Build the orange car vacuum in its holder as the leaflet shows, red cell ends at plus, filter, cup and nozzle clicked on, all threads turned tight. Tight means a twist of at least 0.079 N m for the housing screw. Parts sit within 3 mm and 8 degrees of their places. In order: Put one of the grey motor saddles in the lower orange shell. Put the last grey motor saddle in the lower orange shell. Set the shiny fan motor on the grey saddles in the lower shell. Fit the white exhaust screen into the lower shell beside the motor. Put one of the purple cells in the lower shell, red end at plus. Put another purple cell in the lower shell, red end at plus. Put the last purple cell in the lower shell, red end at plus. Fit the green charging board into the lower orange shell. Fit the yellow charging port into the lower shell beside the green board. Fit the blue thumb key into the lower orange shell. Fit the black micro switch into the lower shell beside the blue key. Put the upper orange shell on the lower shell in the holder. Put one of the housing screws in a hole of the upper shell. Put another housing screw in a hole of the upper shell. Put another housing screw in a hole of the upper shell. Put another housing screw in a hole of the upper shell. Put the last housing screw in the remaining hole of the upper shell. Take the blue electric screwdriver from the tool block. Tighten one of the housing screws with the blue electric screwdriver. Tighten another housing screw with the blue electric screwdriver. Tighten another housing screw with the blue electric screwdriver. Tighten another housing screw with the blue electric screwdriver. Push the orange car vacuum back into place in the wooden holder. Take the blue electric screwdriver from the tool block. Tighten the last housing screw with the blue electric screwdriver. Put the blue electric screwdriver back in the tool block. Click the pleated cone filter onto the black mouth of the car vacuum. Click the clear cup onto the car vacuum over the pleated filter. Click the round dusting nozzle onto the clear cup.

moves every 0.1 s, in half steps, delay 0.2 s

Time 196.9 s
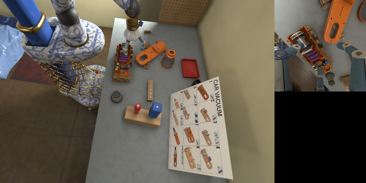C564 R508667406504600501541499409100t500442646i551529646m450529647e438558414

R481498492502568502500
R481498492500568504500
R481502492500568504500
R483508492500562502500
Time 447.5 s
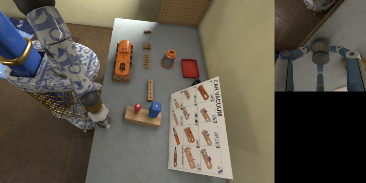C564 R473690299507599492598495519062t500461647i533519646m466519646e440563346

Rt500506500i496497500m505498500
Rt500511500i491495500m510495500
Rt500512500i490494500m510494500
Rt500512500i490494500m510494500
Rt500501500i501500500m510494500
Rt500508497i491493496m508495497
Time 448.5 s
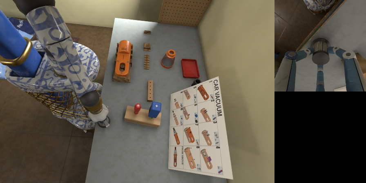C564 R473690299507599492598495519040t500472647i526515646m478513647e440563346

Rt500518492i478485488m519489490
Rt500520491i475484487m522488488
R500498500t500521491i474483486m523487488
R500494500
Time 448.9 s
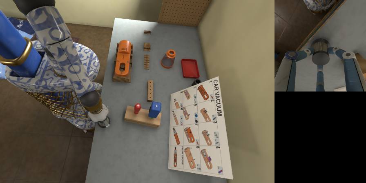C564 R473690299507599492598495519039t500473646i525515646m478513646e440563346

R500488502
R502480504
R503474506
R505468509
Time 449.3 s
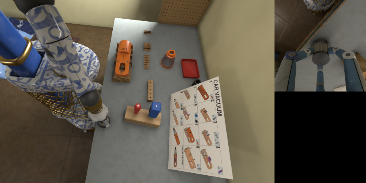C564 R473688299507599492598495519039t500473646i525515646m478513646e439562347

R507468511
R508472513i475482486m523488488
R507482511
R505490508
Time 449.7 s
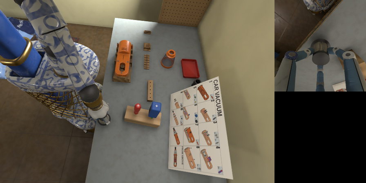C564 R474682301507599492598495519039t500473646i525515646m478513646e436560351

R502494504
hold
hold
hold
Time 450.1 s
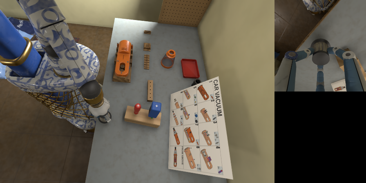C564 R475679303507599492598495519039t500473646i525515646m478513646e435559354

R497484508498498500500
R494468521496492500500
R487456546494484503500
R482450570493476507500
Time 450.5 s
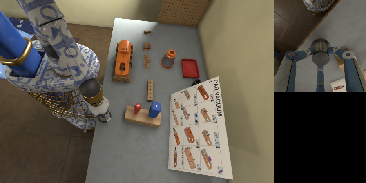C564 R474677304507599491598495521039t500473646i525515646m478513646e434558355

R479446581491472509500
R479446583491470509500i475481485
R479446583491470509500
R478448577491472509500
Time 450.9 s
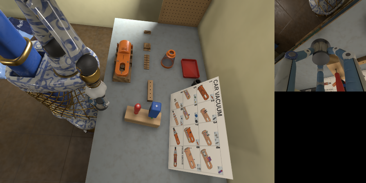C564 R470666319505599485592501538039t500473646i525515646m478513645e421554369

R483458560495478509500
R489472542497486506500e463508532
R496488521498492504500e486504520
R499496506
